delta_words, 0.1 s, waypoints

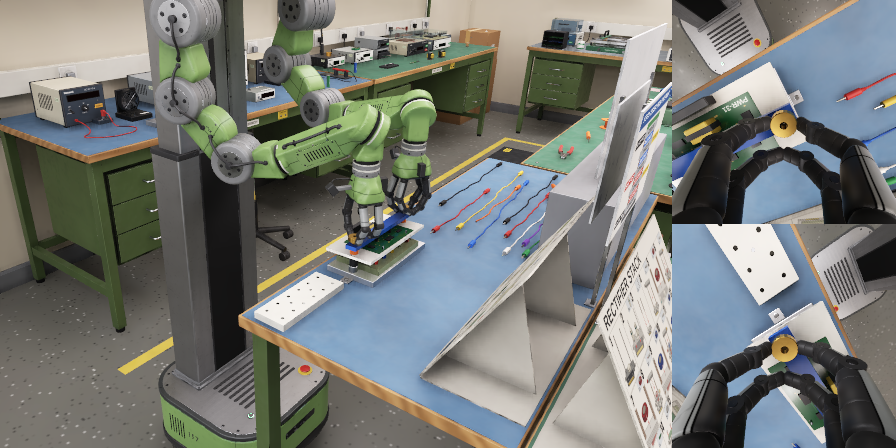R 77 567 1136, 0 100 0, -40 0 92, 22, tips 18 -18 146, 18 20 146, -18 5 141, -18 -5 141. L 197 568 1291, 0 100 0, 90 0 44, 22, tips 19 18 146, 18 -20 146, -18 -5 141, -18 5 141. Base. Camera 1472, 1 43 90, 100 -3 0

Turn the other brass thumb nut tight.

R right 1 near 5 cw 17 close 14t500526487i500462480m500480488r500520487 L left 6 cw 18 close 14t500473487i500537480m500521487r500478487 B500500500
